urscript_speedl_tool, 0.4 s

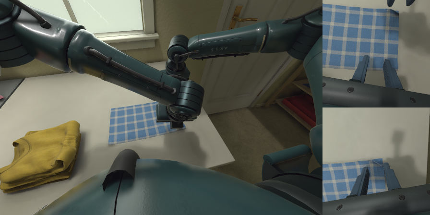R 42 366 414, -5 98 18, 94 -2 35, 32. L 32 365 267, -9 90 43, 99 6 9, 32. Base. Head -14 49. Camera 1228, 0 75 66, 100 0 0

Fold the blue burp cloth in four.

speedl(in_tool([-0.023, -0.004, 0.083, -0.02, 0.02, 0.22]), a=5) # right
rq_move(182) # right
speedl(in_tool([-0.027, 0.078, 0.077, 0.01, 0.05, -0.28]), a=5) # left
rq_move(181) # left
set_base([0.000, 0.000, 0.000])
set_head([0.00, 0.00])
